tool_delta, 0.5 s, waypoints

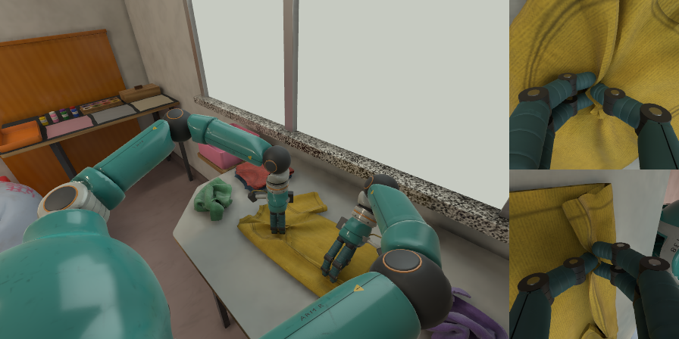R 141 567 368, -53 74 -41, -56 -67 -49, 0, tips 0 -5 142, 12 6 145, -12 5 145. L 28 578 537, 0 100 -3, 14 3 99, 0, tips 0 5 142, 12 -6 145, -12 -6 145. Base. Camera 598, -4 56 83, 100 8 0

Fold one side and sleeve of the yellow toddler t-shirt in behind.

R500500500t500516491i500486493m500486493 L501511499500500495500t500485492i500515493m500515493 B500500500
